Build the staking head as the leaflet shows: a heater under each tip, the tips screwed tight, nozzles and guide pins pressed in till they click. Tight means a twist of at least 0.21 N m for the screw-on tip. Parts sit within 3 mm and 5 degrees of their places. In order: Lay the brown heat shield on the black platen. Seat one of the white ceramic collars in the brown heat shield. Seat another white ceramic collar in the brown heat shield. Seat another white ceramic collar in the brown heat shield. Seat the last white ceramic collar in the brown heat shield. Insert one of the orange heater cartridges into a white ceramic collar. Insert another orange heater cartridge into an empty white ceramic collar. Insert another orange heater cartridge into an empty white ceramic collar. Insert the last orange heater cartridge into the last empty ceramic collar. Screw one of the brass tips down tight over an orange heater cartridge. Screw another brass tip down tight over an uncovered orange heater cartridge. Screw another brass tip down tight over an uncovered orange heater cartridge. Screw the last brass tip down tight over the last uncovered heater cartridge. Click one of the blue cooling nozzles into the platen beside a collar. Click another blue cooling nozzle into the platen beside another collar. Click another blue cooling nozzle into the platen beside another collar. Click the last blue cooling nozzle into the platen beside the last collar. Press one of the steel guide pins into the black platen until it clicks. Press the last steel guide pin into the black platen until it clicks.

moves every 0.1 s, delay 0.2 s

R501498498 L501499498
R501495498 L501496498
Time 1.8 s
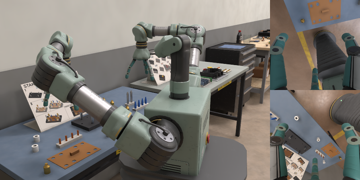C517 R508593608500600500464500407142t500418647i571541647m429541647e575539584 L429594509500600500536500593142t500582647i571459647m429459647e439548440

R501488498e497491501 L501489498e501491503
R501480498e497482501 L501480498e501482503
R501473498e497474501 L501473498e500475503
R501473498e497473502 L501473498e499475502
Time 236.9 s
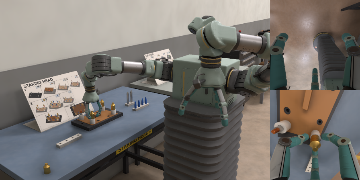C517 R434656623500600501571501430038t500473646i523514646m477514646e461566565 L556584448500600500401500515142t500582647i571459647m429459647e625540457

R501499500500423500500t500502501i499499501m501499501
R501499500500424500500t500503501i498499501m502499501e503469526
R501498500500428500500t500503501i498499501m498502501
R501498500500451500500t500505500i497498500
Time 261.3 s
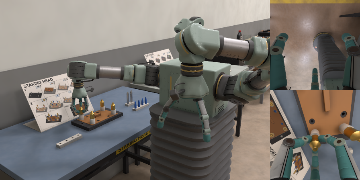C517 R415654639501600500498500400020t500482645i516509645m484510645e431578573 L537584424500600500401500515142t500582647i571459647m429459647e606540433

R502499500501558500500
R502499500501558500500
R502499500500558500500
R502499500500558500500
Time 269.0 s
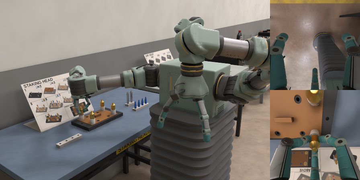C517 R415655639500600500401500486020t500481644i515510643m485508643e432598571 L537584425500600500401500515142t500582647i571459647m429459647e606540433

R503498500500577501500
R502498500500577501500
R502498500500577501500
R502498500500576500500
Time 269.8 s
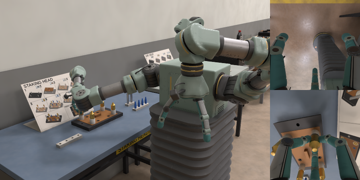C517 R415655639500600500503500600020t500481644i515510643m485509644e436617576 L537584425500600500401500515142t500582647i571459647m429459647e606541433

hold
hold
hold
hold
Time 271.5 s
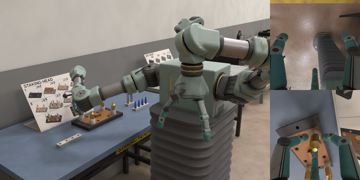C517 R415655639500600500487500599041t500472646i524515646m475514646e435615575 L537584424500600500401500515142t500582647i571459647m429459647e605540433

R501499500500424499500m499501500
R501499500501424499500
R501498500501424500500i500500501m499500500
R502498500500424500500
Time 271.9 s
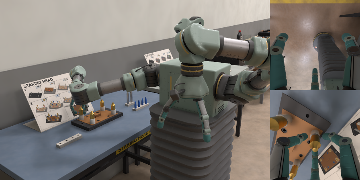C517 R415655639501600500411500545045t500470646i526516646m474515647e433604572 L537584424500600500401500515142t500582647i571459647m429459647e606540433

R502498500500424500500e496469497
R502498500500423499500
R501498500500423499500
R501498500501423499500
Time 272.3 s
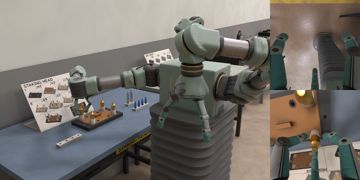C517 R415655639500600500404500472045t500470646i527516647m473515647e432597571 L537584424500600500401500515142t500582647i571459647m429459647e606540433

R501498500500424500500
R501498500500424500500
R502498500500424500500
R502499500500424500500t500504501i496497500m504498500
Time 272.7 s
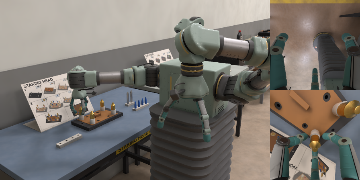C517 R415655639500600501470501405045t500470646i526516647m473515647e431584572 L537584424500600500401500515142t500582647i571459647m429459647e605540433

R502498500500424500500
R501498500500423500500t500500501i498499499m501499500
R501498500500423500500t500505498i492495497m508496497
R501498500501423500500t500501500i499500500m501499500
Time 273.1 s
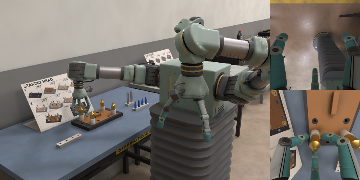C517 R415655639500600500544500410038t500473647i523513647m476514647e431577574 L537584424500600500401500515142t500582647i571459647m429459647e605540433

R501498500501424500500t500501500e507466514
R502498500500424500500t500504500i498499501m502499501
R502498500500424500500t500505500
R502499500500438500500t500505500i496497500m504498500
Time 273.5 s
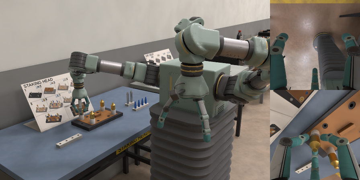C517 R415655639500600501599500487033t500475647i521512647m478512646e433563580 L537584424500600500401500515142t500582647i571459647m429459647e605540433

R501499500500464500500t500504500i496497500m504498500
R501499500500488500500i496498500m504498500
R501498499500502500500t500500499i498499500m504498500
R502498499500519500500t500506498i493496497m506496497
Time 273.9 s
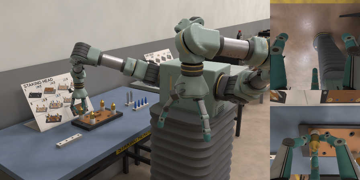C517 R415655639500600500592500538024t500480647i517510647m483510647e435557584 L537584425500600500401500515142t500582647i571459647m429459647e605540433

R502499500500541500500t500515493i482489489m517490490
R501499500500560500500t500523488i472484480m526484481
R501498500500571501500t500524487i470485478m527483480
R501498500500575501500i470486479
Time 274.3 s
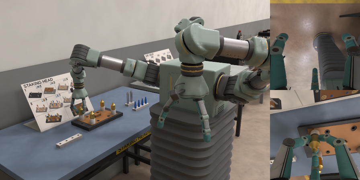C517 R415656639500600500600500503020t500481646i516507646m485510646e434561581 L537584425500600500401500515142t500582647i571459647m429459647e605540433

R501498500500576501500m526482480
R501498500500577500500
R501498500500577500500
R501498500500577500500
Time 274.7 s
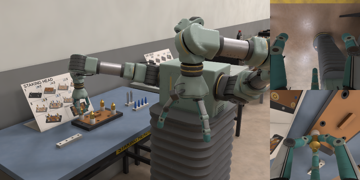C517 R415656639500600501567501426020t500482646i516508646m485510646e432572575 L537584424500600500401500515142t500582647i571459647m429459647e606540433

R501498500500576501500
R501498500500576501500
R501498500500576501500i470487480m526481480
R501498500500576500500
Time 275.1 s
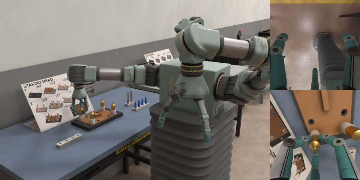C517 R415656639500600501498501400020t500482646i516508646m485510646e431580573 L537584424500600500401500515142t500582647i571459647m429459647e606540433

R501498500500577500500
R501498501500577500500
R501498501500577501500
R501498501500576501500
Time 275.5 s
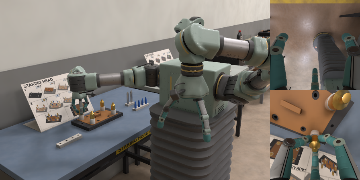C517 R415656639501600501422501437020t500482646i516508646m485510646e431590571 L537584424500600500401500515142t500582647i571459647m429459647e606540433

R502498501500576501500
R502498501500576501500i469488480m526481480
R502498501500577501500
R502498501500577500500
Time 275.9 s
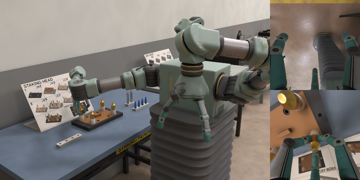C517 R415656638500600500404500529020t500482646i516508646m485510646e433603571 L537584424500600500401500515142t500582647i571459647m429459647e606540433

R502498501500577500500
R502498501500577501500
R503498501500577501500
R503497501500576501500
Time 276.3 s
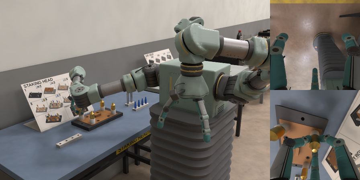C517 R415656638501600500451500587020t500482646i515509646m484509646e434610573 L537584424500600500401500515142t500582647i571459647m429459647e606540433

R503497501500576501500
R503498500500564500500e507518507
R503498500500541500500
hold
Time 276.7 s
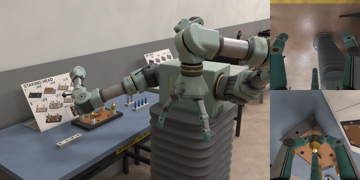C517 R415656639500600500543500590020t500482646i515509646m484509646e437620577 L537584425500600500401500515142t500582647i571459647m429459647e606540433

hold
hold
hold
R503497500500497500500t500517492i477490486m521485486
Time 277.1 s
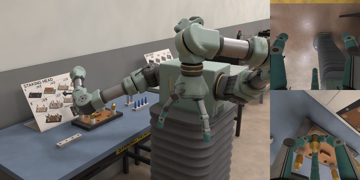C517 R415656639500600500557500582020t500482646i515509646m484509646e438621578 L537584425500600500401500515142t500582647i571459647m429459647e606540433

R503497500500494500500t500506497i492496496m508495496
R503497500500491500500t500499500i501500500m499500500
R503498500500487500500t500498500i502501500m499501500
R502498500500469500500t500497500i502501500m498501500
R502498500500448500500t500497500i503502500m497502500
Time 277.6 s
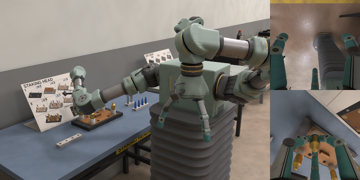C517 R415656639500600500552500585024t500480646i517510646m482510646e437620577 L537584424500600500401500515142t500582647i571459647m429459647e606540433

R501498500500433500500t500490500i509505500m492505500
R501498500500426500500t500491500
R501499500500424500500t500494500
R501498500500424500500m497502500
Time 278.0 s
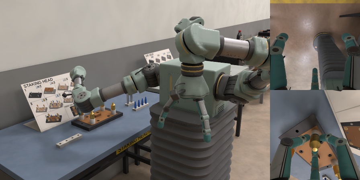C517 R415656639500600500498500600037t500472646i523513646m477513646e435614575 L537584424500600500401500515142t500582647i571459647m429459647e606540433

R502498500500424500500
R502498500500424500500
R501498500501424500500e494469494
R501499500501424500500
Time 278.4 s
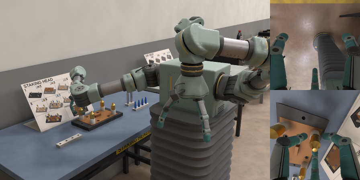C517 R415656639500600500423500564046t500469646i527515646m473516646e433605572 L537584424500600500401500515142t500582647i571459647m429459647e605540433

R501498500501423500500
R502498500500423500500
R502498500500423499500
R501498500500424499500
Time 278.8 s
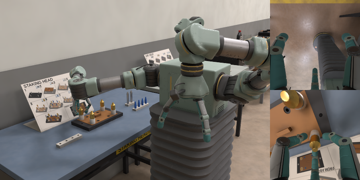C517 R415656639500600500402500482046t500469646i527515646m473516646e431595571 L537584424500600500401500515142t500582647i571459647m429459647e606540433

R501499500501424500500
R501498500501424500500
R502498500500424500500
R502498500500424500500t500504500i497498500m503498500
